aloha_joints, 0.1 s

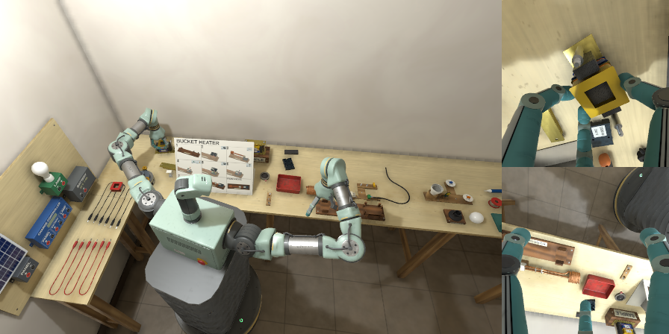R joints 154 76 -124 112 -123 144 69, 330 -438 256, 0 0 -100, 0 100 0, 142, tips 0 -82 147, 71 41 147, -71 41 147. L joints 97 64 -99 65 -119 106 -6, 514 554 63, 2 -1 -100, 90 44 1, 47, tips 0 53 147, 17 -12 146, -17 -12 147. Torso joints 264. Base. Camera -382 -422 1300, 58 25 -77, 38 -93 -2
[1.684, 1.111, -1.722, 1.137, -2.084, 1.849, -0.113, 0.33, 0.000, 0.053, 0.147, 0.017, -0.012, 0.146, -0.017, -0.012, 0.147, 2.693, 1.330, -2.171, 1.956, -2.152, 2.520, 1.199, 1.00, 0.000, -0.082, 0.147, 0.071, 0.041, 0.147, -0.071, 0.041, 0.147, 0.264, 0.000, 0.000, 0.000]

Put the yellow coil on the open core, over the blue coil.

[1.667, 1.112, -1.716, 1.139, -2.078, 1.831, -0.102, 0.22, 0.000, 0.030, 0.143, 0.012, 0.002, 0.142, -0.014, 0.002, 0.143, 2.693, 1.330, -2.172, 1.956, -2.153, 2.520, 1.198, 1.00, 0.000, -0.082, 0.147, 0.071, 0.041, 0.147, -0.071, 0.041, 0.147, 0.264, 0.000, 0.000, 0.000]
